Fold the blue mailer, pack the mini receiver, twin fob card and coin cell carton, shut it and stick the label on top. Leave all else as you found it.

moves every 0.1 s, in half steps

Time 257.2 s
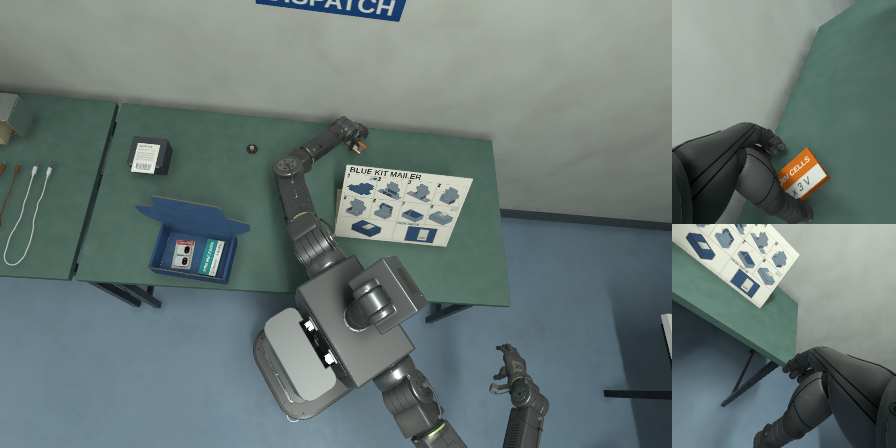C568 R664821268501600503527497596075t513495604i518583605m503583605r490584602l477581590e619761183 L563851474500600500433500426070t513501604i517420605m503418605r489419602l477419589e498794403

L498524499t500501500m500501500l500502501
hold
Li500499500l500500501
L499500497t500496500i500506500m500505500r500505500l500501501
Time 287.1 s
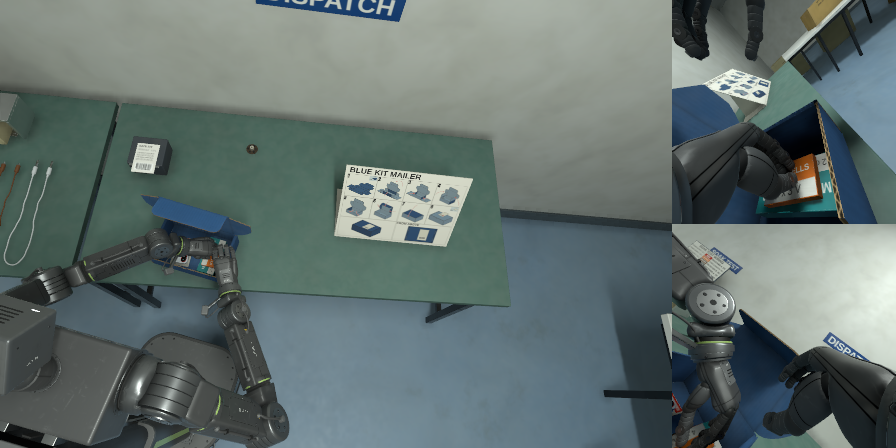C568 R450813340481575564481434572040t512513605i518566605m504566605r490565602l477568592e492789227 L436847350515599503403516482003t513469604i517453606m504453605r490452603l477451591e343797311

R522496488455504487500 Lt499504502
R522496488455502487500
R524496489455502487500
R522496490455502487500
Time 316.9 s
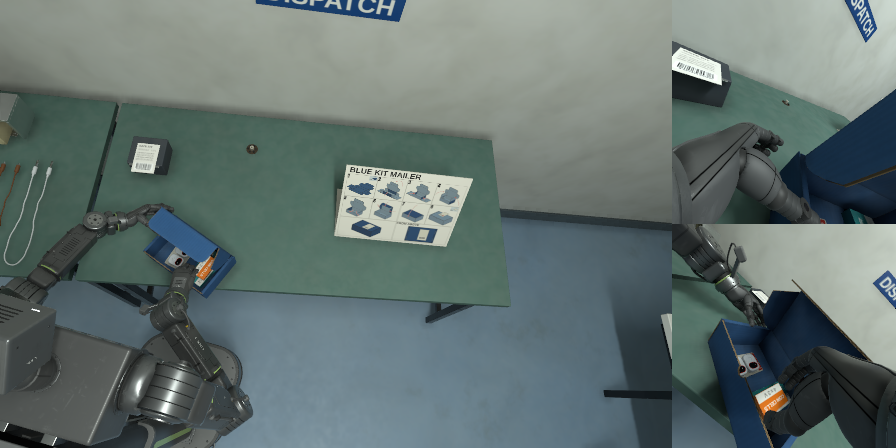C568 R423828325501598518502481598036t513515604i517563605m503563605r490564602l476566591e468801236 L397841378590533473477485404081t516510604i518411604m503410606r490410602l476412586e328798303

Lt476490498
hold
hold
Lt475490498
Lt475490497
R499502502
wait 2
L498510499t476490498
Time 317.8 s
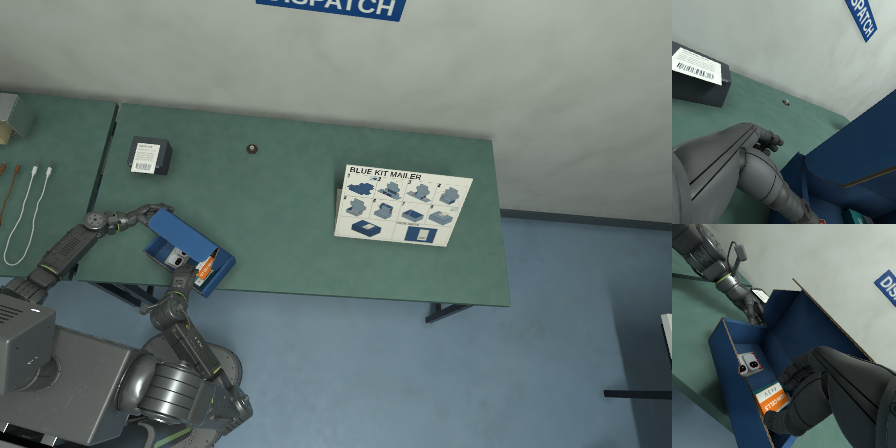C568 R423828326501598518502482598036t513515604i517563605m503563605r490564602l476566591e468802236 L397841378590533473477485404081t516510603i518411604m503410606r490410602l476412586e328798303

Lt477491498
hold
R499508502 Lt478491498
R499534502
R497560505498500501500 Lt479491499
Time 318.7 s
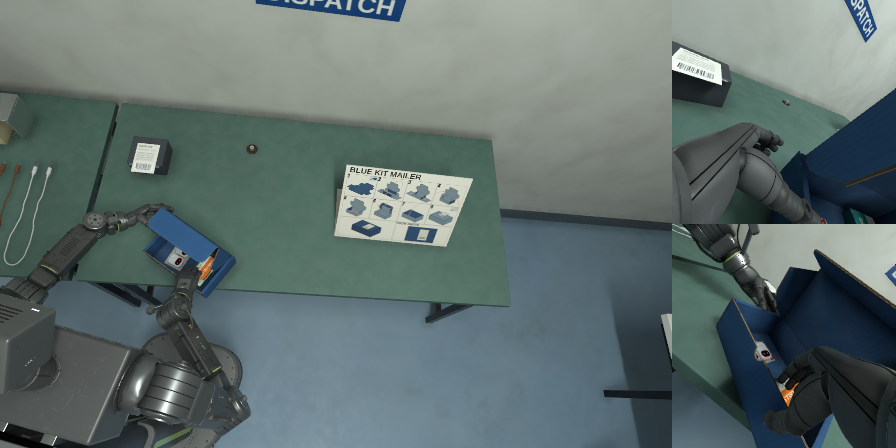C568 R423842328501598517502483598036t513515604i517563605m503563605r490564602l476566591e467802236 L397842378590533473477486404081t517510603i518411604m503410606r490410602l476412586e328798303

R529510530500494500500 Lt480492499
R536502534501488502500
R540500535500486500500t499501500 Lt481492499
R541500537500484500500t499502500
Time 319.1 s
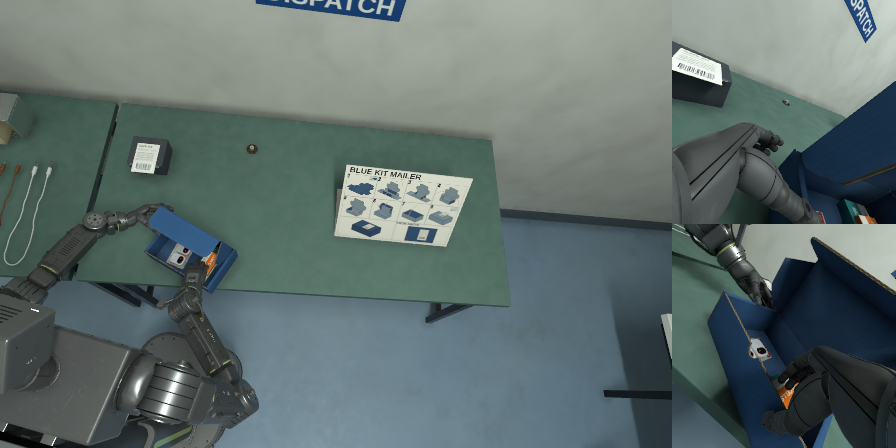C568 R427843332500598517497483598037t514514604i517563605m503563605r490564602l476566591e472801240 L397841378590533473477486404081t517510604i518411604m503410606r490410602l476412586e328798303

R539500537500486500500t498503500 Lt482493499
R535500536500486500500 Lt483494500
R528500534500488500500 Lt484494500
R521486525500490500500t498503500 Lt484495500
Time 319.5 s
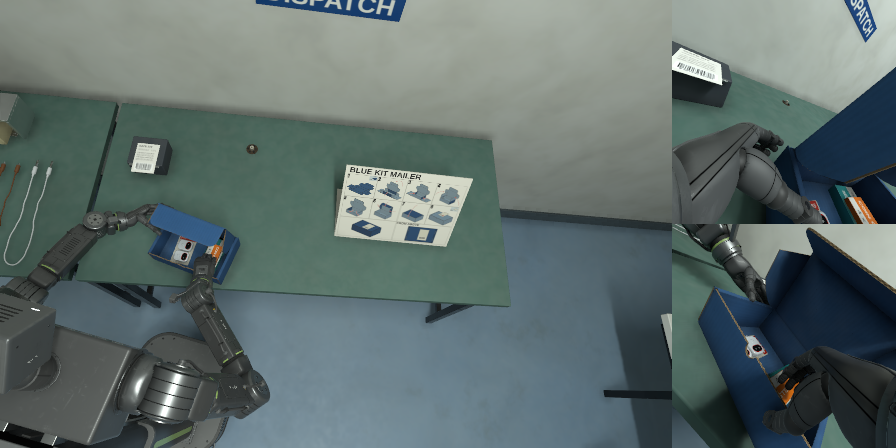C568 R433843339498599517489483598036t513515605i517563605m503563605r490564602l476566591e478799246 L397842378590534473477486404081t519509604i518411604m503410606r490410602l476412586e328798303

R510444508t498503500e536484519 Lt482495499
R509412494t498498500i500504500m500504500r500504500l501503500 Lt481495499
R521418484500498500500t498492500i500509500m500509500r500508500l501508500
R537444482499500504500t500490500 Lt480495499
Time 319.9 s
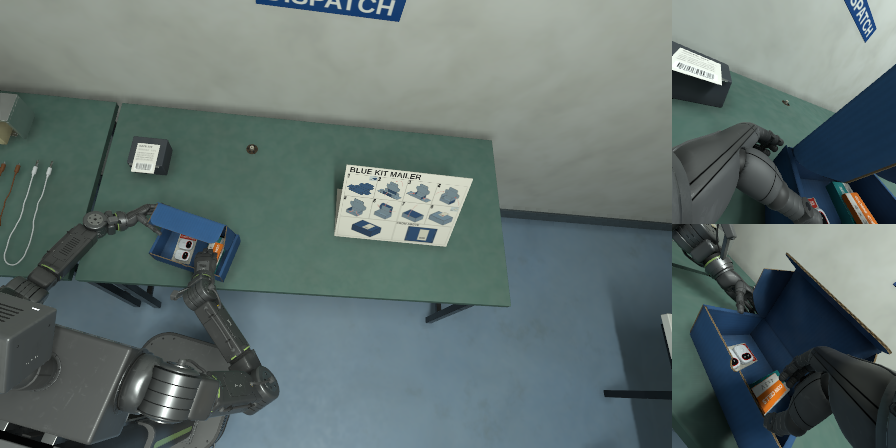C568 R435833339498598517487483598041t511513605i517567605m503567605r490568602l477569592e484796248 L397842378590533473477486404081t518509604i518411604m503410606r490410602l476412586e328798303

R553470482498502517500t501493500l500505500 Lt481496499
R562482484498506532500 Lt481496498
R566484484498508540500 Lt480496498
R567484486497510544500 Lt480496498
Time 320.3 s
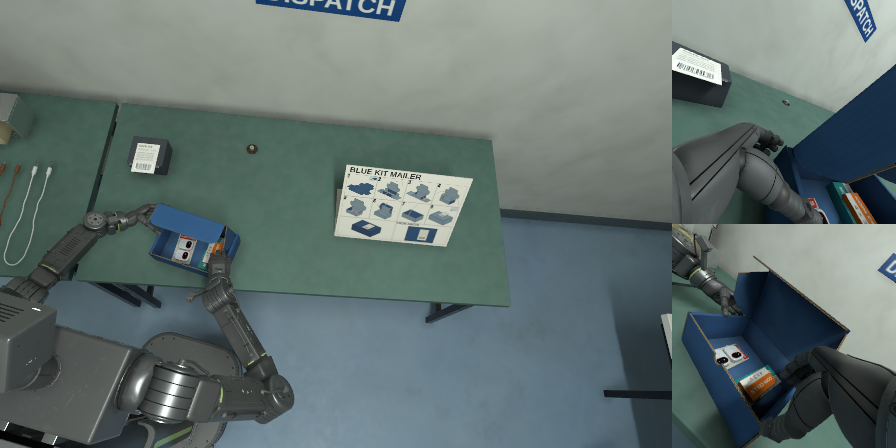C568 R445829336482597516493482598053t512506605i517572605m503572605r490572602l477574592e494790243 L397842378590533473477486404081t518510604i518411604m503410606r490410602l476412586e328798303

R566484491498510546500 Lt483497499
R567486497498510546500 Lt482497499
R566488505498510546500 Lt484497499
R564488516496510547500
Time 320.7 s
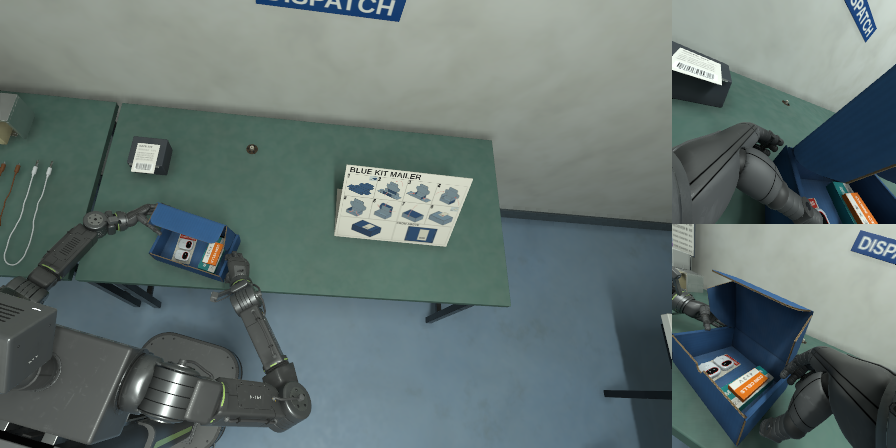C568 R454827335462591516501483599053t512506605i517572605m503572605r490572602l477574592e504780239 L397842378590533473477486404081t519510604i518411604m503410606r490410602l476412586e328798303

R561490525496510547500 Lt482497498
R557492535497510544500 Lt483498498
R552494540497512544500 Lt484498499
R547496545497512542500 Lt483498498
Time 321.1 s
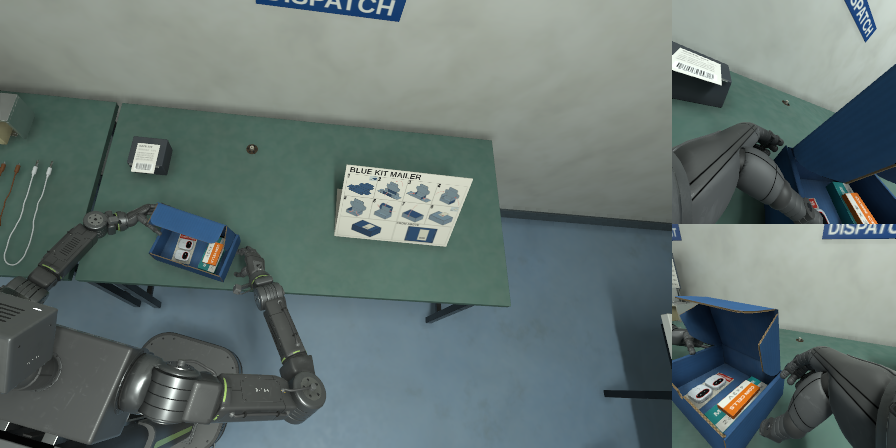C568 R462825340440579516510487599053t512506605i517572605m503572605r490572602l477574592e512770244 L397842378590534473477486404081t519510603i518411604m503410606r490410602l476412586e328798303

R541498551497514542500 Lt482497498
R531500554497512542500 Lt483497498
R516504554498512546500 Lt485498499
R502506555498510546500 Lt487498499
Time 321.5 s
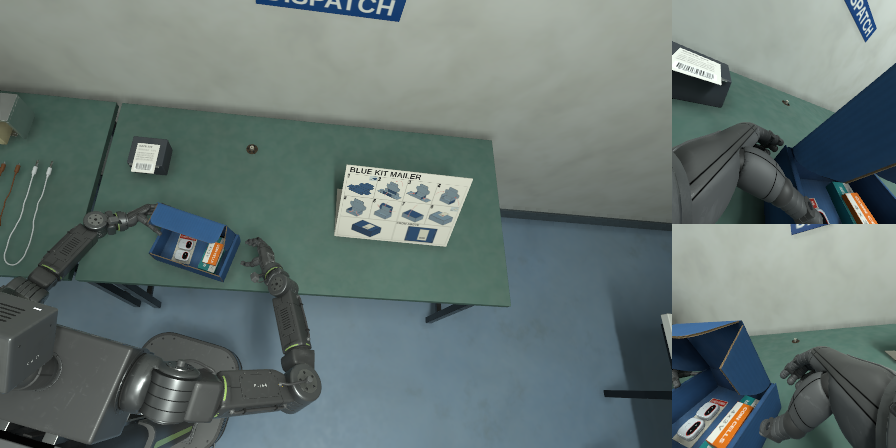C568 R468825350423560520520493598053t512506605i517572605m503572605r490572602l477574592e509774249 L397842378590534474477486404081t519510603i518411604m503410606r490410602l476412586e328798302

R492508554498512546500 Lt488499499
R487508551499510544500 Lt489499499
R487506537500508531500 Lt490499499
R491504519 Lt491499499
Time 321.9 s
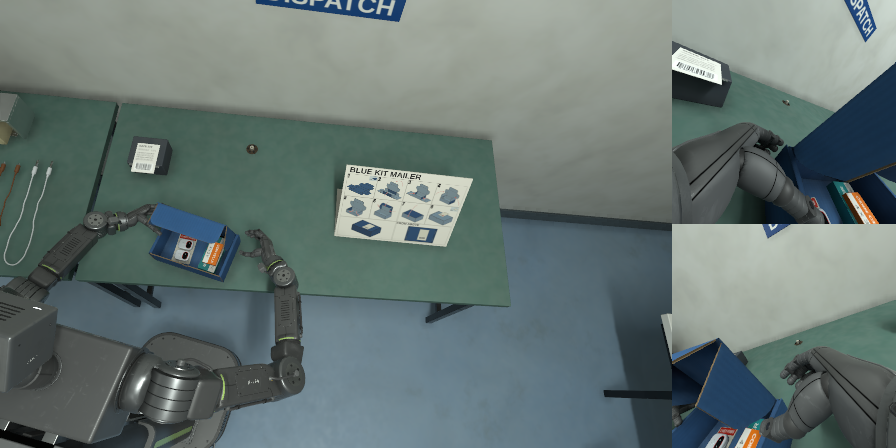C568 R466826357412542523525499597053t512506605i517572605m503572605r490572602l477574592e500784254 L397842378590534474477486404081t520510603i518411604m503410606r490410602l476412586e328798302

Lt491500499
R498500501501502502500
hold
hold
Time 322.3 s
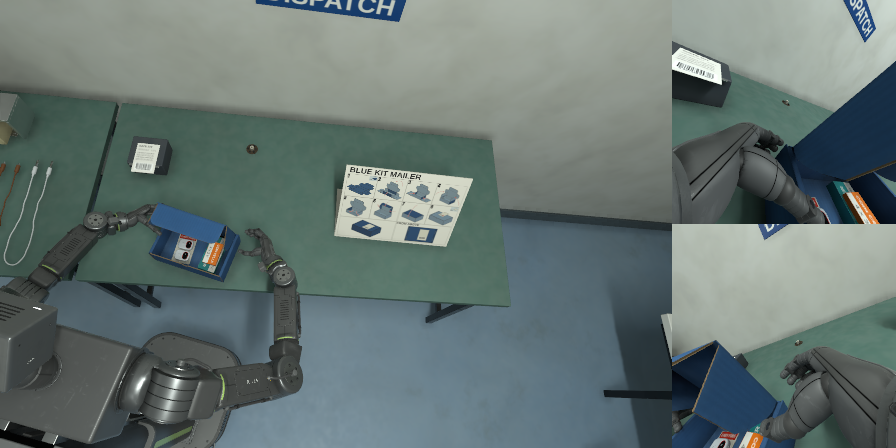C568 R466826358412540524526500597053t512506605i517572605m503572605r490572602l477574592e498786255 L397842378590534474477486404081t521510603i518411604m503410606r490410602l476412586e328798302

L495484497
L489468499t490498501i500505501m500503500r500502500l500502501
L481460499510502499500t492493502i500511501m500508500r500508500l501506503
L472460497520504499500t497490502i500513501m500512500r500511500l501508504
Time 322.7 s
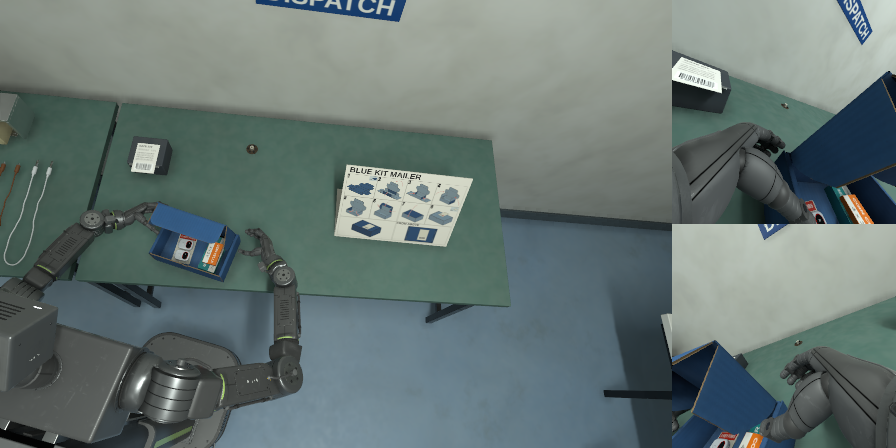C568 R466826358412540524526500597053t512506605i517572605m503572605r490572602l477574592e498786255 L395838378590535474477489403076t512506604i518419605m503416606r490415603l477416588e326798301

L468464496527504499500t500491501i500505500m500511500r500511500
L468462498531504498500t501497500i500504500m500504500r500504500l500506503
L473460499531506498500t500498500m500504500r500504500l500502501
R498498499t500498500i500503500m500503500r500503500l500502500 L482456503531506498500t500497500l500503501
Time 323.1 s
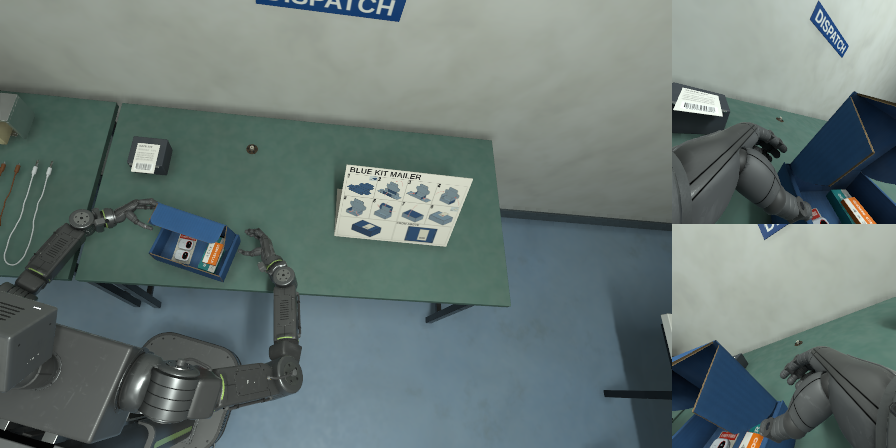C568 R466826358412541524526499597053t512506605i517572605m503572605r490572602l477574592e498786255 L390832378590538478474505404063t513499605i518425605m503424606r490423603l477422591e322798298

R486492504510502497500 L491452505529506499500
R474486511519502495500l500502500 L500452506529504499500
R465482516527504493500 L517456510520504499500t500497500i500504500m500502499
R460482515527504491500i500499500r500499500l500499500 L536466509t500500499i500502500m500501500r500501500l500501500
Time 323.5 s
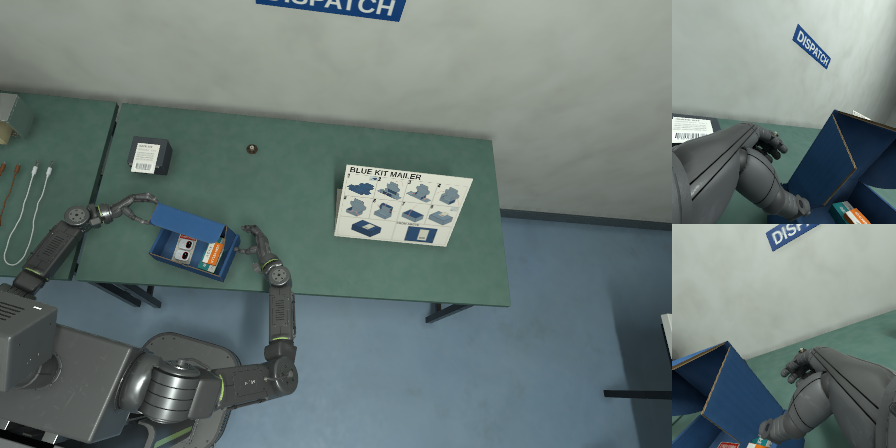C568 R462824360413540529527489596058t512505605i517575605m503575605r490575602l477576591e496788254 L391825380589541481472519406057t512496605i518427605m503426605r490425603l477424591e322798298

R457486511519504495500t501505500i500497500m500498500 L548478500t500499500m500501500
R456494507512502497500t500501500i500498500l500499500 L550490487t500491500i500504500m500503500r500502500l500502501
R456498507t500504500i500498500 L547494481t500498500i500501500m500501500
R458498507t501509500i500494500m500497500r500496500l499499499 L542498480t501493500i500504500m500502500r500504500l500504500
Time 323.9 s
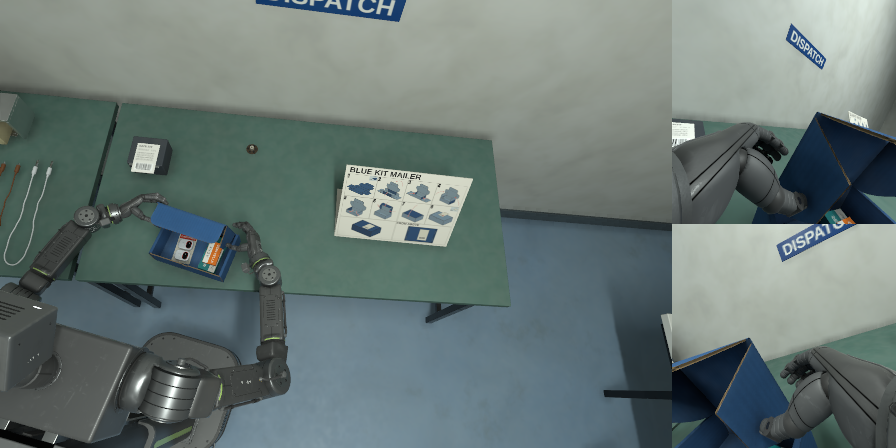C568 R455823362414540533528482594053t512508605i517572605m503573605r490574602l478571593e491791254 L399823379589541481471519406050t512492605i518429605m504428605r490427603l477425592e324799298

R463498510t501516499i500491500m500495500l499500499 L536498486t501487499i500507500m500504500l500503500
R468496511t501516498i500491500m500494500r500494500l499498499 L532498489t501486498i500508499m500505499r500506500l500505500
R474498511t501518496i500489499m500492499 L530498494t501481497i500511499m500508499
R477498508t500496500i500499500m500498500l500504498 L526498495t501487497r500508500l500508500
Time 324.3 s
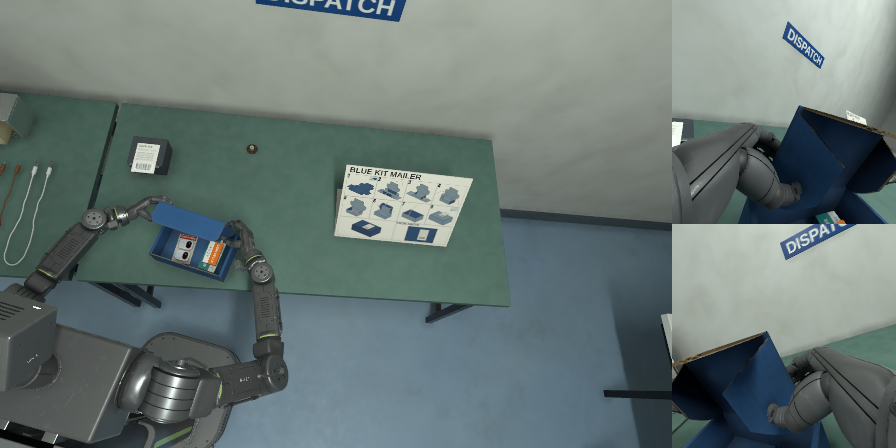C568 R450823364414540533528482594027t513524603i517562605m503565605r490568602l477568592e490792256 L404823377589541481471519406028t513477603i517437605m504435604r490433603l477431592e327799298

R479498508t500495501i500499500r500494500l500499499 L522498496t501490498i500508499m500505500
R481498507t500500501i500498499m500501500r500492500l500492500 L520498497t501495499i500507499
R484496508t501506500i500497500m500499500 L518498497t501498500i500505499m500501500
R487498507t501507499i500497500 L514498498t501491498i500511498m500507499r500504500l500503500
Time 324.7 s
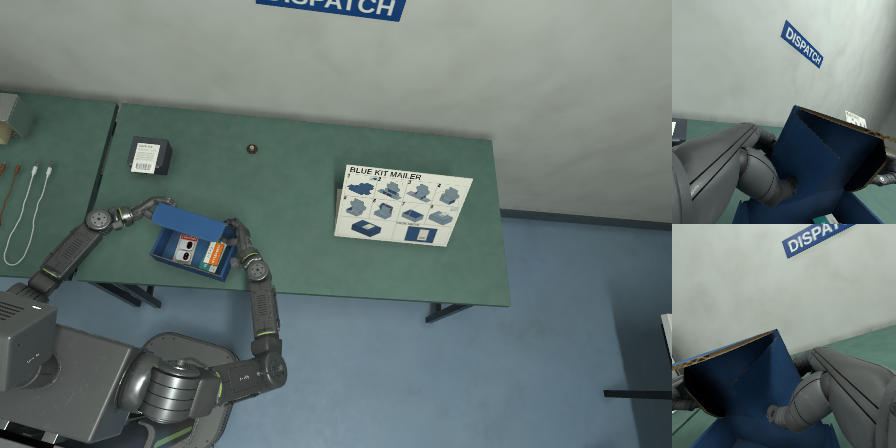C568 R448823365414540533528482594029t512521604i517560605m503566605r490561602l477563592e489792258 L407823377589541481471519406021t513473602i517441604m504438604r490438603l477437592e329800298

R489498507t501505499i500498500m500498500r500498500l500497500 L512498499t502489497r500507500l500507500
R491498506t501504499i500497500m500497500r500498500l500497500 L510498499t502487496i500511498m500507499r500508500l500507500
R491498506 L510498499t501488496i500510498m500505500r500507500l500507500
R493498504t501503500i500498500r500498500 L508498500t500493498i500507499r500505500
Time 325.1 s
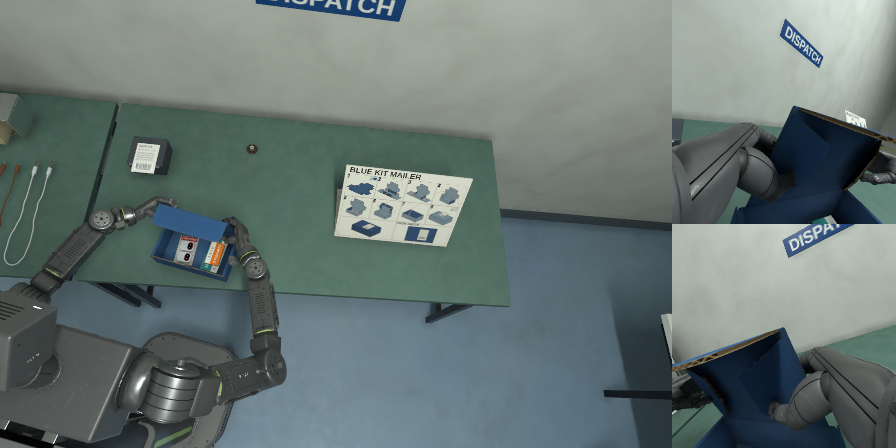C568 R446823367414540533528482594023t512525603i517558605m503563605r490558602l477559592e488793259 L409823378589541481471519406007t513466601i518448604m504446604r490446603l477444592e330800299

R495498503t501503500i500498500m500498500r500498500l500498500 L506498498t500503501i500503500m500501501r500504500l500504500
Rt501504500i500497500 Lt500508503i500500501m500499501
Rt501505499i500497499m500498500r500498500l500498500 Lt500506502i500501500m500500501r500502499l500503500
Rt501505499i500497499m500498500 L501498498t500502501i500501500r500502500
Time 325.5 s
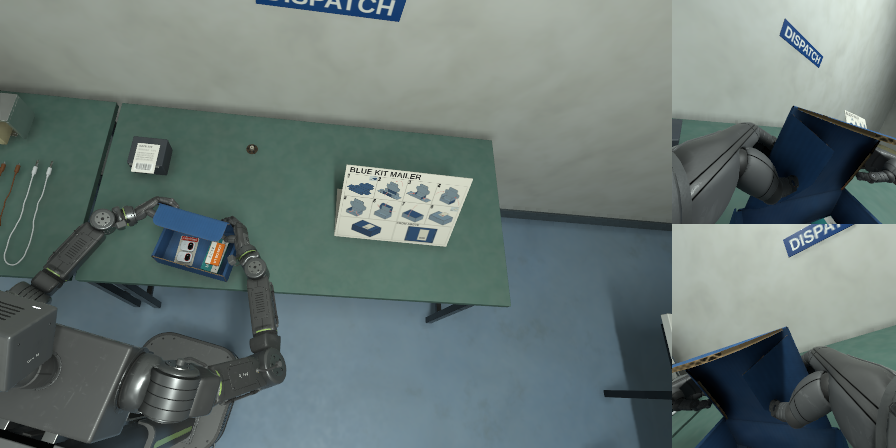C568 R446822367414540533528482594018t513528603i517556605m503561605r490556602l477557592e488793260 L410823378589541481471519406013t513473604i518448605m504447605r490450602l477449592e330800299

R503498497t500502500i500499500 L498498499t500496499m500501500r500501500l500499500
R507498494t500495501i500502500r500503500l500503500 L494498500t500495498r500499500
R510500491t500489501i500506500m500502500r500506500l500507500 L487498499t500496498i500500499m500499499r500498500l500497500
R513500488t500491501i500503500m500500501r500504500l500504500 L481500499t500495498i500501499m500500499r500500499l500499500
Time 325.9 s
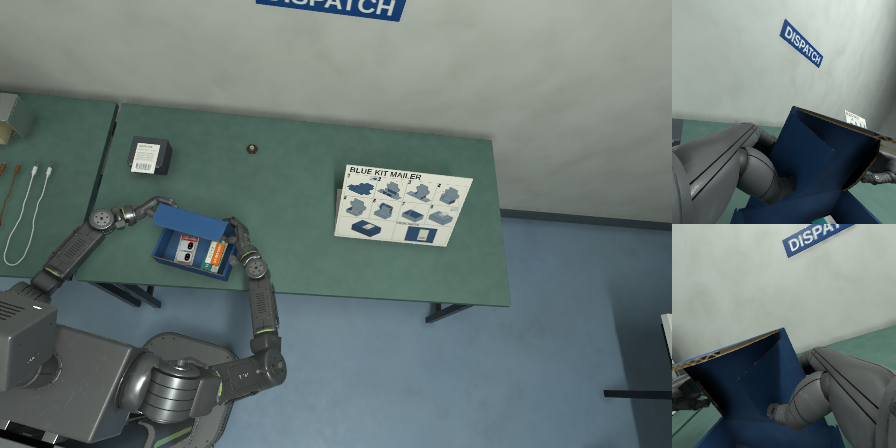C568 R447822367414540533528482594023t513523604i517558605m503560605r490558602l477560592e488793259 L409823378589541481471519406012t513471603i518447605m504447605r490448603l477447592e330800299

R519500487t500488500i500508500m500505500r500507500l500507500 L475500498t500497499i500501500m500499500r500499500
R523500484t500494500i500503500m500501500r500502500l500502500e511494489 L469500500t500500499i500499500m500497500r500497500l500497500
R529500484t500490499i500508500m500506499r500507500l500507500 L464500503t500509501i500491500m500491501r500489500l500488500
R535498484t500495500i500502500m500502500r500502500l500503500 L461500508t500506501i500496500m500497500r500493500l500494500
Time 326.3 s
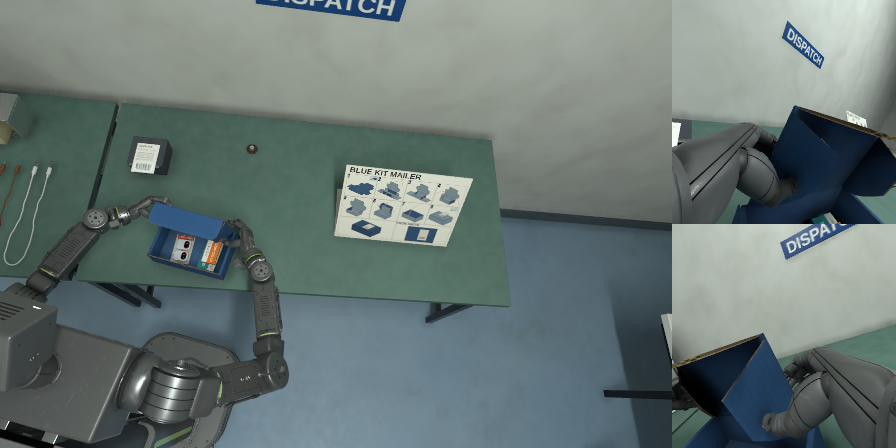C568 R451823364414540533528482594043t512510604i517566605m503565605r490566602l476567592e490792257 L404823378589541481471519406022t513476603i518441605m504441605r490442603l477440592e328799298

R541498489t500492500i500505501m500507500r500507500l500507500 L458498513t500512502i500491500m500493501r500491500l500491500e482492509
R544498493t500499500i500502500m500504500r500504500l500504499 L460498519i500497500m500498500r500497500l500498500e483490513
R548498495t500498500i500505500m500506500r500506500l501506499 L456496522t501514500i500493500m500492500r500493500l500492500
R548496495r500504500 L457496524t501515499i500490500m500489500r500489499l500489500
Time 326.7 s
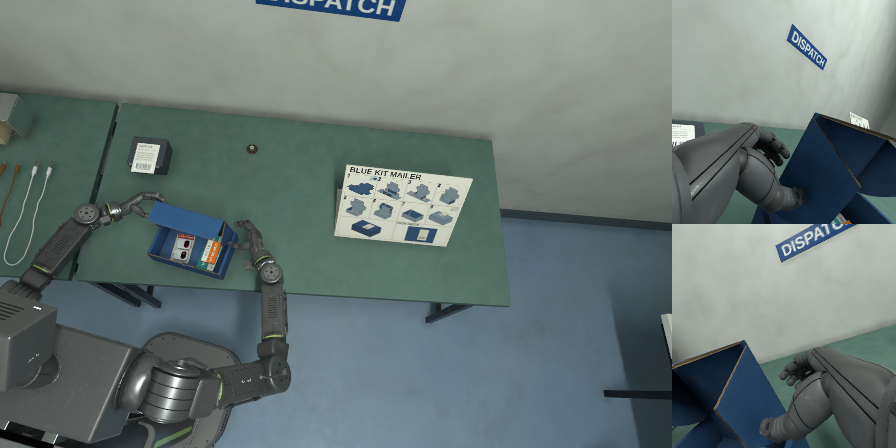C568 R458823363414540533528482594052t512507604i517571605m503571605r490571602l477574591e491791256 L397823381589541481471519406041t513489604i518435605m503436605r490435603l477433592e325798300

R536496497 L467496517t500509500
L482496509t500503500
Ri500501500
Lm500499500
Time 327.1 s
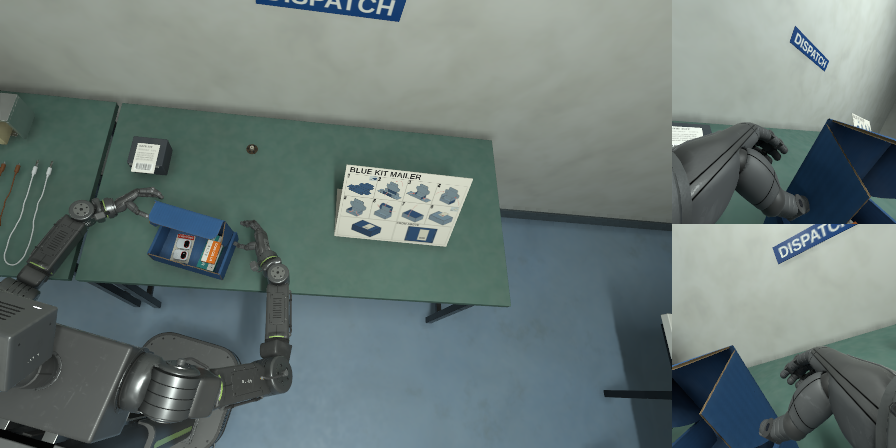C568 R462822363414540533528482594054t512506604i517573605m503572605r490573602l477575591e492790256 L394822383589541481471519406055t513495604i518427605m503428605r490426602l477425592e324797301

hold
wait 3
R501498496
hold
hold
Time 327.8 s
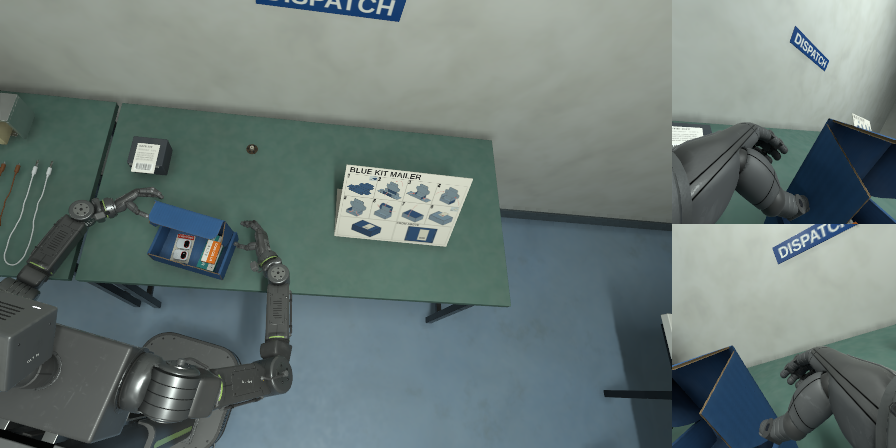C568 R462822363414540533528482594055t512506604i517573605m503572605r490573602l477575591e492790255 L394822383589541481471519406055t513494604i518427605m503427605r490426602l477425592e324797301

hold
R473500501496496501500m500501500l500499501 L502500483494494500500
R450500505492494502500m501500500 L508502469490490501500r500501500
R438500506l500499500 L522500465i500501500
R440498508496496501500t500503500i500497500m500497500r500497500l500497500 L534500470t500497500i500503500m500503500r500503500l500503500
